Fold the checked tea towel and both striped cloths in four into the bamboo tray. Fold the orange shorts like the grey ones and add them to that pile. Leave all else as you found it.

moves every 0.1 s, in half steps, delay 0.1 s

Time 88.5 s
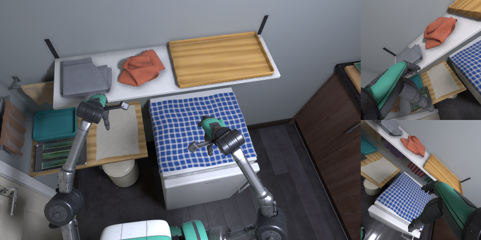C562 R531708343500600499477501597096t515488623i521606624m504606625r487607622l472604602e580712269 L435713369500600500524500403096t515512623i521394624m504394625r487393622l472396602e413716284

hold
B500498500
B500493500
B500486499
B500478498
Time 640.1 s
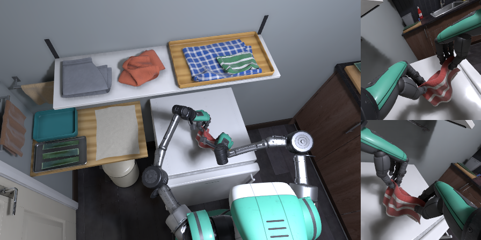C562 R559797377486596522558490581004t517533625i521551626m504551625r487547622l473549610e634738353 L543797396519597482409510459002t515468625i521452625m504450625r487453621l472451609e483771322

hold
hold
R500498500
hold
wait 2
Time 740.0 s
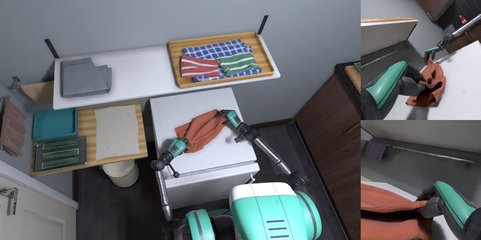C562 R570825429435564542471429564000t515539624i522551625m503551625r487547621l472549610e662811329 L522822381545576547447565446000t515458624i522446626m504448625r487443621l473451609e504831273

R500506496 L502512495e510502497
L501506497e509502500
hold
hold
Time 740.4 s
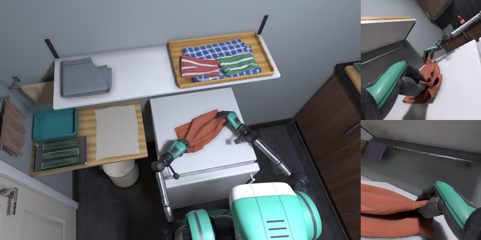C562 R570826428435563543472428564000t515539624i522551625m503551625r487547621l472549610e662812328 L522825380546576546446565446000t515458624i522446626m504448625r487443621l473451609e506832272

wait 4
Rt502510496i498495498m501500499r500504501l499504500
Rt501497499i499507500m500510500r500512501l498513501
Rt501485501i499515500m500516500r499521501l499520501
Rt501482501i500520500m500514500r500521500l500519500
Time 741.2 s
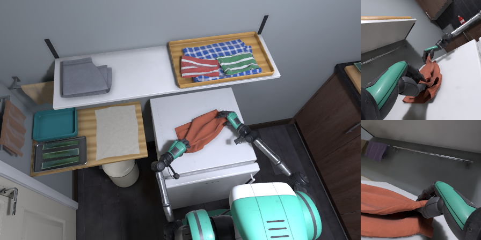C562 R571826428435563543472428564000t514539623i521553625m504554625r487551622l471553610e662812328 L522825380546576546446564446000t515458624i522446626m504448625r487443621l473451609e506832272

Rt500485501i500516500m500513500l501511499
Ri500508500r501507499l501507499
Rt500498500l501504499
hold
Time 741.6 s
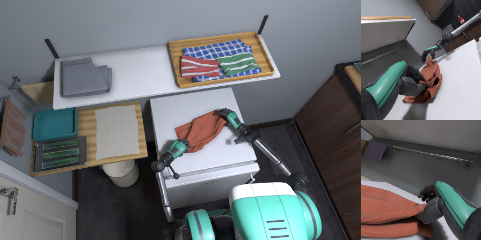C562 R571826428435563543472428564035t515522624i521572625m504571625r487572622l471572610e662812328 L522825380546576546446564446000t515458624i522446626m504448625r487443621l473451609e506832272

hold
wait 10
R501500497
R505500496
R508500494
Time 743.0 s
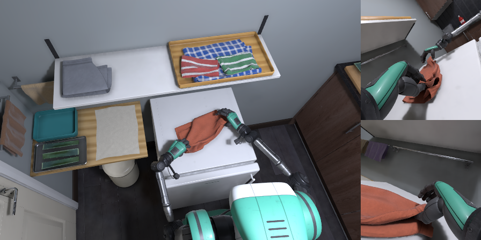C562 R571826428435563543472428564037t515521624i521572625m504573625r488573622l472574609e662812328 L522825380546576546446564446000t515458624i522446626m504448625r487443621l473451609e506832272

R510500493
R511502490 L499500498
R513502489
R514502489 L499498498
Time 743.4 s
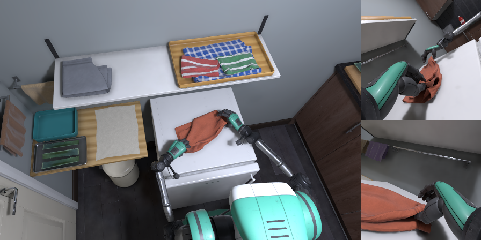C562 R573826426435563543472428564037t515521624i521572625m504573625r488573622l472574609e664812326 L522825380546576546446564446000t515458624i522446626m504448625r487443621l473451609e506832272

R515500486 L498498496
R515500486
R516502488 L498500496
R518500487
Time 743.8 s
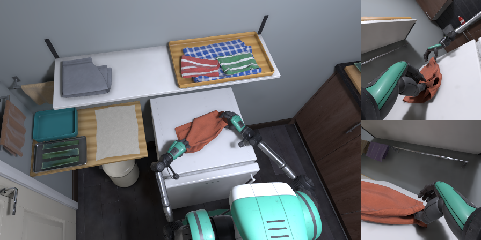C562 R576827424435563543472428564037t515521624i521572625m504573625r488573622l472574609e667812324 L522825379545576546446564446000t515458624i522446626m504448625r487443621l473451609e506832271

R518500487 L498500496
R518498487 L497500495
R521498488 L495498494
R522496485 L495500494
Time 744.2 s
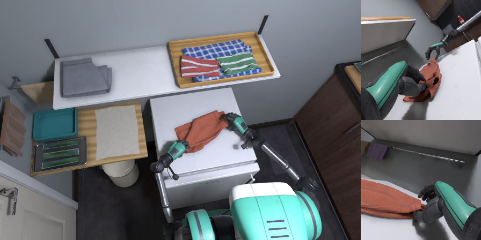C562 R580827421435563543472428564037t515521624i521572625m504573625r488573622l472574609e671811322 L522825379545576546446564446000t515458624i522446626m504448625r487443621l473451609e506832271

R522496485 L497500493t501491497i499508497m500503499
R523496487 L496500491t501495498i499505498m500502499
R522496485 L494498492
R522494485 L493498495
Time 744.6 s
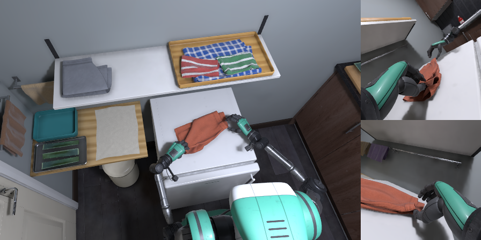C562 R585826419435563543472428564037t515521624i521572625m504573625r488573622l472574609e677808320 L521825377546576546446564446000t515458624i522446626m504448625r487443621l473451609e505832269

R520494486 L495500494
R516492488 L495500494
R515492486499502498500 L495500494
R514486487499502494500 L496500495
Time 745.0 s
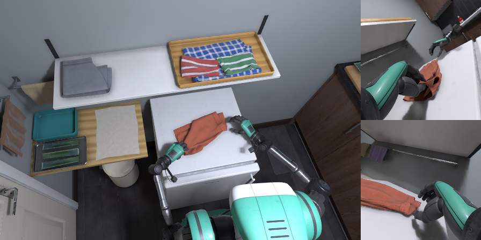C562 R589825416435563543472428564037t515521624i521572625m504573625r488573622l472574609e681805317 L519825376545576546446564446000t515458624i521446626m504448625r487443621l473451609e505832268

R515484486498502492500 L496500495
R517478489497502495500 L496498495
R517478489497504495500 L496500495
R514472489497504495500 L496500495
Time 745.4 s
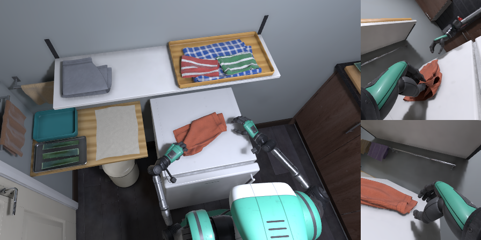C562 R593821413439567543470431566037t515521624i521572625m504573625r488573622l472574609e680811311 L518825375546576546446565446000t515458624i521446626m504448625r487443621l473451609e505832268

R514470487497504493500 L496502495
R512468488497502493500
R510466489497502495500e498504492 L496502497
R509468491498502496500e499504494
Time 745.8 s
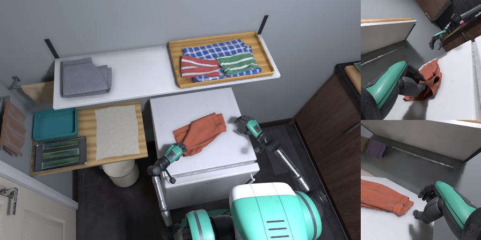C562 R596814410444571543468434568037t515521624i521572625m504573625r488573622l472574609e679813307 L518826374546576546446565446000t515458624i521446626m504448625r487443621l473451609e505832267

R507474492498502496500 L496500497
R505480493
R504484494499500498500
R503492496499500498500 L500500500
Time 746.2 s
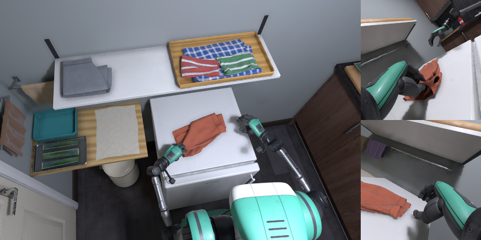C562 R597810409445572543468435569037t515521624i521572625m504573625r488573622l472574609e679813306 L517826374546576546446564446000t515458624i521446626m504448625r487443621l473451609e504832267

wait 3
Lt501496499i499504499m500500499r500499501l499499500
Lt500504500i500497500m500493500r500494501l499493501
Lt500515501i500487500m500486500r500489501l498481501
Lt500519501i500483500m500483501r500487500l499478500
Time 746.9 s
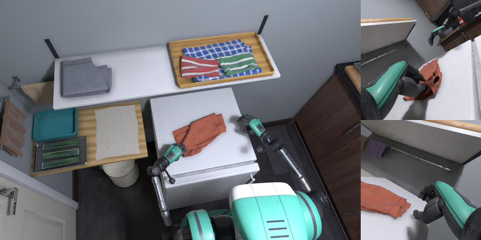C562 R597810409446573542467435569037t515521624i521572625m504573625r488573622l472574609e680813307 L517826374546576546446564446000t515459624i521445626m504446625r487441622l472449610e504832267

Lt500516501i500485500m500486501r500490500l501485499
Ll501493499
Lm500497500l501496499
hold
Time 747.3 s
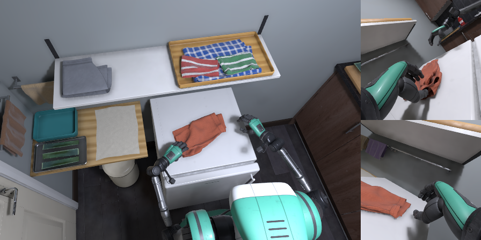C562 R597810409446573542467435569037t515521624i521572625m504573625r488573622l472574609e680813307 L517826374546576546446564446034t515478625i521428626m504428626r487428622l472428610e504832267

hold
Ll500499500
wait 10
L496500497
L496500495
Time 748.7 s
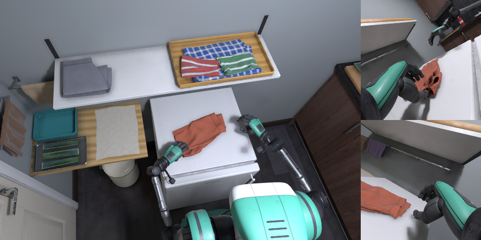C562 R597810409446573542467435569037t515521624i521572625m504573625r488573622l472574609e680813307 L517826374546576546446564446036t515479625i521427626m504428626r487427622l472425609e504832267

L492502493
L489502492
L486502489
L483502488
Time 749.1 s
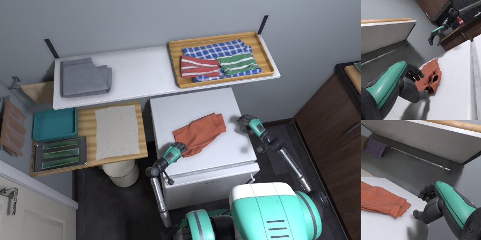C562 R597810409446573542467435569037t515521624i521572625m504573625r488573622l472574609e680813307 L515826373546576546446565446036t515479625i521427626m504428626r487427622l472425609e504832266

L482502486
L480500487
L480498487
L479498488
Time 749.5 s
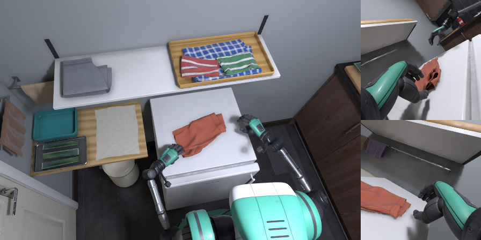C562 R597810409446572542467435569037t515521624i521572625m504573625r488573622l472574609e680813307 L511826370546576546446565446036t515479625i521427626m504428626r487427622l472425609e503832264

L476496487
L473494486
L473492486
L474488488
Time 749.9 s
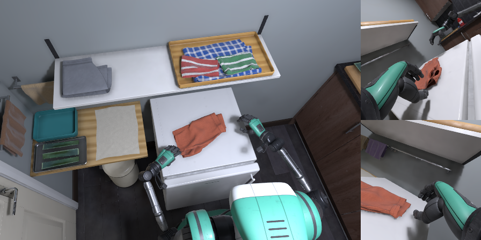C562 R597810409446573542467435569037t515521624i521572625m504573625r488573622l472574609e680813307 L506826367545576546446564446036t515479625i521427626m504428626r487427622l472425609e501831263

L480486490
L488484493498500501500
L495480498495502504500
L498478505493504508500
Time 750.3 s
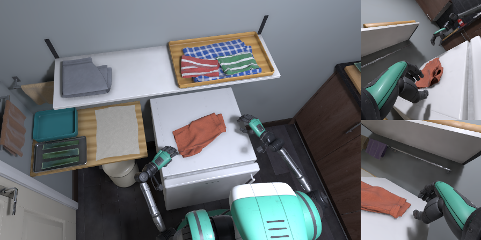C562 R597810409446573542467435569037t515521624i521572625m504573625r488573622l472574609e680813307 L503823365545577545446564445036t515479625i521427626m504428626r487427622l472425609e498830262

L500474509492504511500
L498470510492504511500
L499466512491504509500
L498464514491504509500
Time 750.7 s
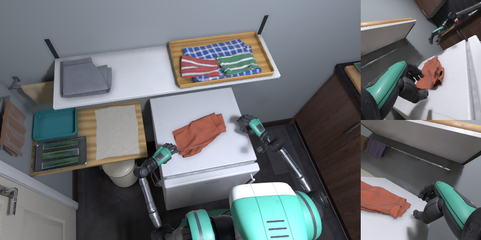C562 R597810409446573542467435569037t515521624i521572625m504573625r488573622l472574609e680813307 L502817367541583539440556443036t515479625i521427626m504428626r487427622l472425609e492827266

L499466516491504509500
L497468517493504508500
L500472518491504509500
L501476520491506509500
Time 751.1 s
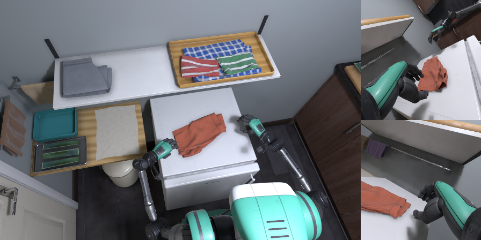C562 R597810409446573542467435569037t515521624i521572625m504573625r488573622l472574609e680813307 L501811370536587532435549442036t515479625i521427626m504428626r487427622l472425609e486823273

L503478521489506510500
L505480524489508510500
L509480527489508510500
L512480530488508508500
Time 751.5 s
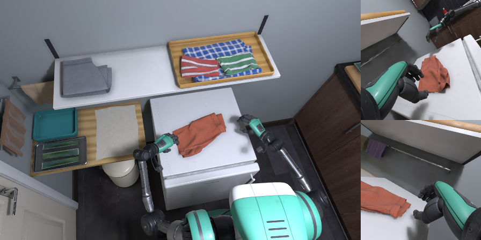C562 R597810409446573542467435569037t515521624i521572625m504573625r488573622l472574609e680813307 L502807375531592523429539442036t515479625i521427626m504428626r487427622l472425609e481817282

L516482532488508508500
L517484536489508510500
L518486533491506509500
L516490528492504506500
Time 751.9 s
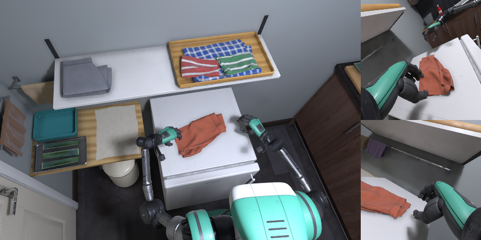C562 R597810409446573542467435569037t515521624i521572625m504573625r488573622l472574609e680813307 L505803382526596512423528443036t515479625i521427626m504428626r487427622l472425609e479809296

L511492519494504505500
L507494514495504504500
hold
hold
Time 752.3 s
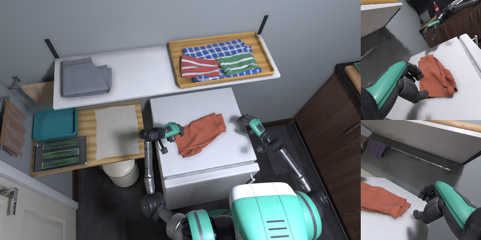C562 R597810409446573542467435569037t515521624i521572625m504573625r488573622l472574609e680813307 L507802385523597508421524444036t515479625i521427626m504428626r487427622l472425609e480806300

hold
L506500504500500500500t500505500i500496500m500495500r500495500l500495500
L513500509t500510500i500490500m500490500r500490500l500490500
L522500514499502503500t500515500i500485500m500485500r500486500l500485500
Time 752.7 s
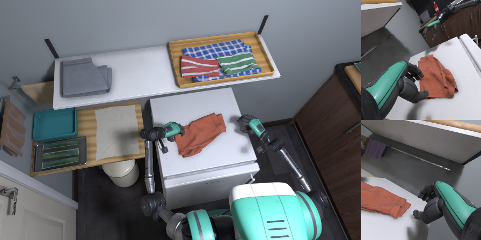C562 R597810409446573542467435569037t515521624i521572625m504573625r488573622l472574609e680813307 L508802386523597508420524444041t515481625i521425626m504425626r487425622l472423609e480805301

R500500500 L528500517497504504500t500517500i500483500m500483500r500484500l500485498
L535502521495506504500t500518500i500483500m500483500r500483499l500486496
L539504526496506506500t500518498i500484499m500483499r500483500l501490496
L542506527496506506500t501513498i500488499m500487500r500489500l500492496
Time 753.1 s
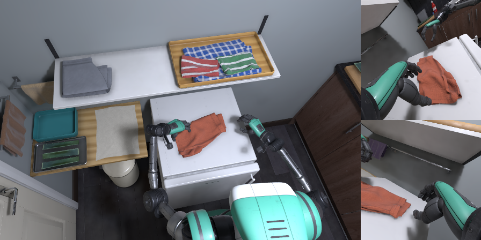C562 R597810409446573542467435569037t515521624i521572625m504573625r488573622l472574609e680813307 L514803390521598505418520446084t515502625i521403626m504404626r487404622l472404607e483804305

L541508525498506505500r500493500l499493496
L538510524498506505500m500497500r500496500
L537512522496506506500
L537512522496506506500
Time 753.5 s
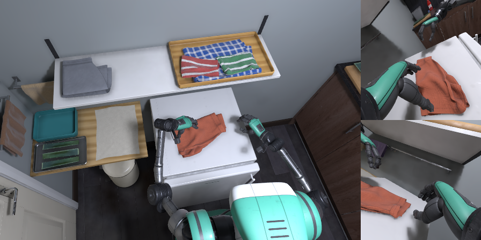C562 R597810409446573542467435569037t515521624i521572625m504573625r488573622l472574609e680813307 L522805395517599502415515450096t515512623i521396625m504394626r487394622l472396602e487801311

L535514521496506506500
L534514519497506504500
L531514518498506505500
L531516518496506506500
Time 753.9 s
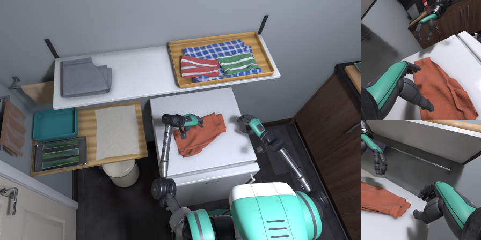C562 R597810409446573542467435569037t515521624i521572625m504573625r488573622l472574609e680813307 L529808399513599498412510453096t515512623i521396625m504394626r487393622l472396602e492798317

L530516517496506506500
L530522517497506504500
L530524517499504503500
L528530516499504503500
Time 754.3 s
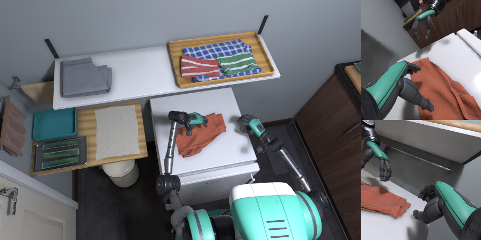C562 R597810409446573542467435569037t515521624i521572625m504573625r488573622l472574609e680813307 L535812403509599495410506457096t515512623i521396625m504394626r487393622l472396602e497796321

L528534516499504503500
L524536513499504503500e511492508
L520538510499502503500e505494506
L510540506499502503500
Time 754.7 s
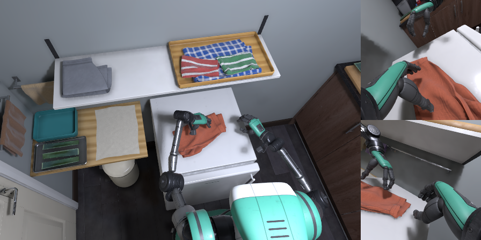C562 R597810409446572542467435569037t515521624i521572625m504573625r488573622l472574609e680813307 L541819406506600494409503459096t515512623i521396625m504394626r487393622l472396602e501795323

L505540502
L500536500
L500532500
L500524500
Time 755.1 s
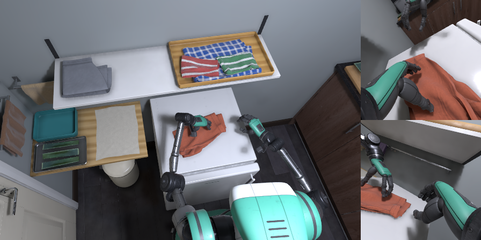C562 R597810409446573542467435569037t515521624i521572625m504573625r488573622l472574609e680813307 L542828406506600493408502460096t515512623i521396625m504394626r487393622l472396602e502796323

L502516499
hold
L500502500
hold
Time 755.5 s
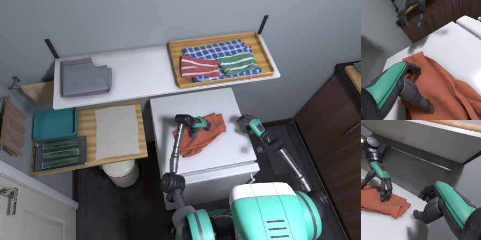C562 R597810409446573542467435569037t515521624i521572625m504573625r488573622l472574609e680813307 L542831406506600493408502460096t515512623i521396625m504394626r487393622l472396602e502797322

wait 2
L501502497
L501506497
L499508498
L500508500
L500506500
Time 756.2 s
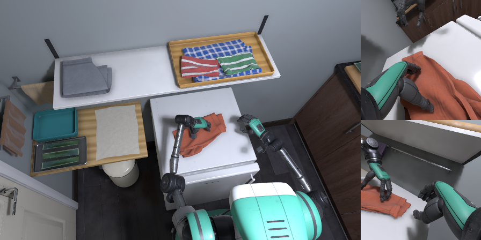C562 R597810409446573542467435569037t515521624i521572625m504573625r488573622l472574609e680813307 L542832406506600493408503460096t515512623i521396625m504394626r487393622l472396602e502798322

L502506499
L502506499
L500508500
hold
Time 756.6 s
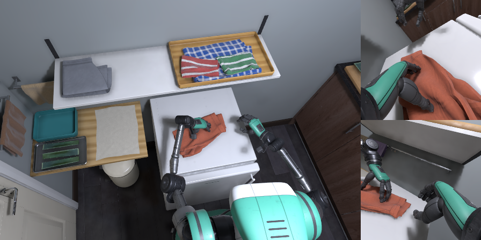C562 R597810409446573542467435569037t515521624i521572625m504573625r488573622l472574609e680813307 L542833406506600493408503460096t515512623i521396625m504394625r487393622l472396602e503798322

L499502498
Lt499500500
Lm501500500
Lt499499500
L500504500
L500506500
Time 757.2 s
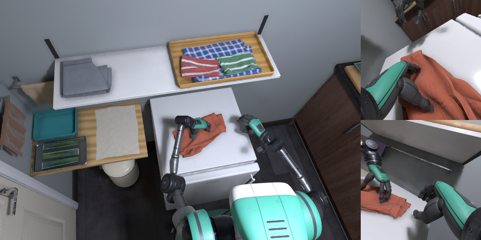C562 R597810409446573542467435569037t515521624i521572625m504573625r488573622l472574609e680813307 L542834406506600493408503460096t515513623i521396625m504394625r487393622l472396602e503798322

hold
L499508498
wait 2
L500508500498500501500
Lt500498501
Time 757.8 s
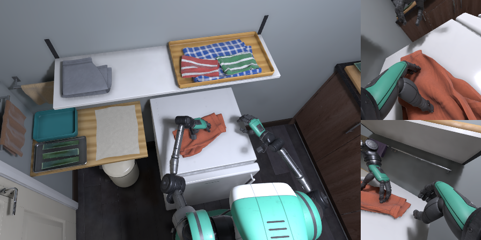C562 R597810409446572543467435569037t515521624i521572625m504573625r488573622l472574609e680813307 L542834406506600493408503460096t515513622i521396625m504394625r487393622l472396602e503798322

hold
Lt500497500
Lt500497501i500502501m500502500r500502500l500501501
Lt500493502i500505501m500505500r500505500l501503502
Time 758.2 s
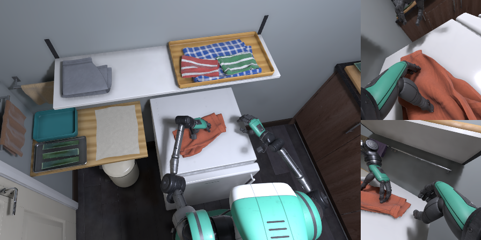C562 R597810409446572543467435569037t515521624i521572625m504573625r488573622l472574609e680813307 L542834406506600493408502460096t515513623i521396625m504394625r487393622l472396602e503798322

Lt500488502m500506500
Lt500490502i500505500m500506501r500504500
L499508498i500504500m500506501r500504500l500503502
Lt500492501i500504500m500506501r500504500l500504502
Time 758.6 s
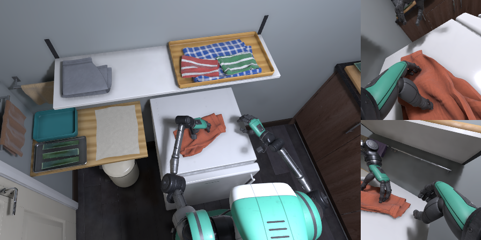C562 R597810409446572543467435569037t515521624i521572625m504573625r488573622l472574609e680813307 L542834406505600493408502460093t515508624i521402626m504397625r487399622l472399604e503798322

Li500505500r500504500
Lm500505500r500504500l500502501
Lt500493501i500504500m500505500r500504500l500502501
Lt500492501i500504500m500505500r500504500
Li500505500m500506501r500504500l500503501
Li500505500r500504500l500504502
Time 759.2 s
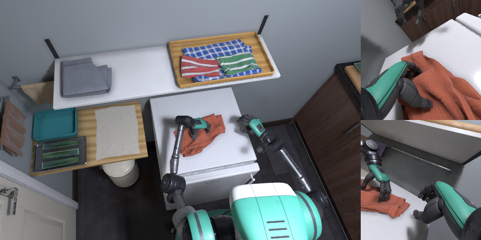C562 R597810409446572543467435569037t515521624i521572625m504573625r488573622l472574609e680813307 L542834406505600493408502460084t515505624i521409625m504402625r487406622l473404606e503798322

Lt500492500i500505500m500506500r500505500l500502501
Li500505500r500505500l500505502
Lt499493500i500505500m500505500r500505500l500506502
Lt499492501i500505500m500505501r500505500l500504501
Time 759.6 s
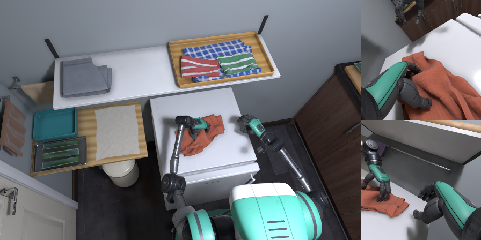C562 R597810409446572543467435569037t515521624i521572625m504573625r488573622l472574609e680813307 L542834406505600493408502460075t516500624i521415625m504406625r488411622l473408608e503798322

L500508500t499492501i500505500m500505501r500505500l500505500
Li500505500m500505500r500505500l500504500
Li500505500m500505500r500505500l500505500
Li500505500m500505500r500505500l500505500
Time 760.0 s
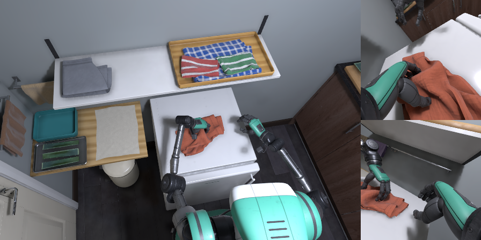C562 R597810409446572543467435569037t515521624i521572625m504573625r488573622l472574609e680813307 L542833406505600493408502460068t515498624i521420625m504410625r488417622l473415609e503798322

Li500505500m500505500r500505500l500505500
Li500505500m500505500r500505500l500505500
Lt500499500i500505500m500505500r500505500l500505500
Li500505500m500505500r500505500l500505500
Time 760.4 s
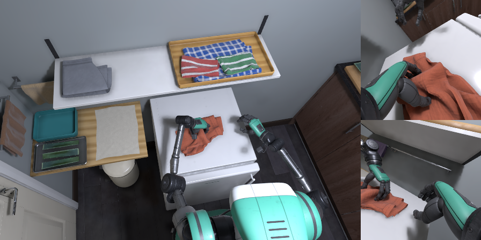C562 R597810409446572543467435569037t515521624i521572625m504573625r488573622l472574609e680813307 L542833406505600493408502460062t515497624i521425626m504415625r488423622l473422609e503798322

Li500506500m500505500r500505500l500505500
L497508499i500506500m500505500r500505500l499505500
Li500506500m500505500r500505500l499505500
Li500506500m500505500r500506500l500505500
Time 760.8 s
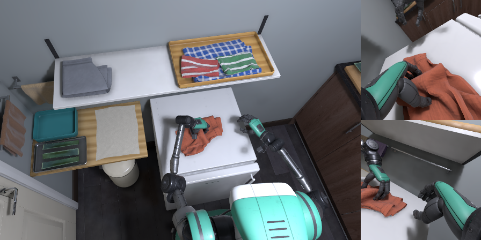C562 R597810409446572543468435569037t515521624i521572625m504573625r488573622l472574609e680813307 L542833406505600493408502460057t515498624i521431626m504421625r488428622l472428609e503798322

L497510499i500506499m500505500r500506500l500505500
Li500507499m500505500r500506500l500505500
Lm500504500r500506500l500505500
Li500504500m499504500r500506500l500505500
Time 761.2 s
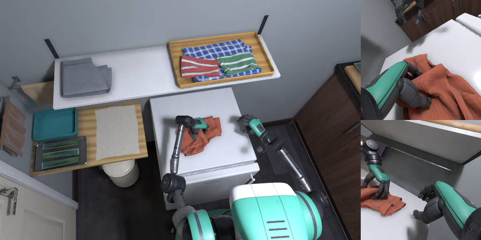C562 R597810409446572543468435569037t515521624i521572625m504573625r488573622l472574609e680813307 L542833406505600493408502460051t515498624i521438625m505427625r488435622l472434609e503798322

Li500504500m499504500r500506499l500505500
Li500504500m500504500r500506499l500505500
Li500505500m500504501r500506499l500505500
L497508499i500505500m500504501r500505500l500505500
